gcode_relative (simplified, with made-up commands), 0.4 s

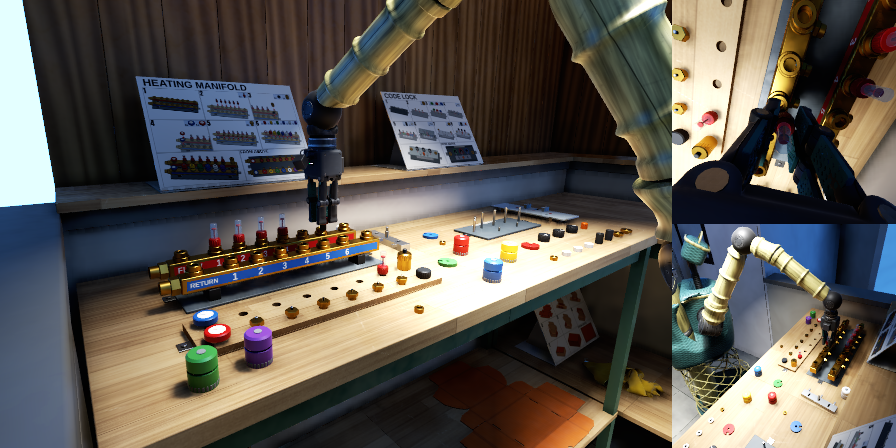R 637 -598 1017, -1 1 -100, 62 -79 -1, 20. Base. Camera 555 281 1218, 6 -97 -25, -100 -6 0

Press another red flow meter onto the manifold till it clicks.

G91 G1 X47.8 Y-52.7 Z-9.6 A0.0 B0.0 C0.0 S0.4
